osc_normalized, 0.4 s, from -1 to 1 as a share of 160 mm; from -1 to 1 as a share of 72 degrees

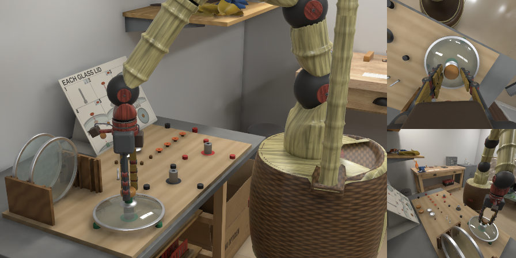R 494 255 106, 0 0 -100, -29 96 0, 49. Base. Camera -52 1391 772, 28 -89 -37, -95 -30 1

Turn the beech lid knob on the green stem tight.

[0.001, 0.003, -0.001, -0.001, 0.001, 0.005, 0.47, 0.000, 0.000, 0.000]
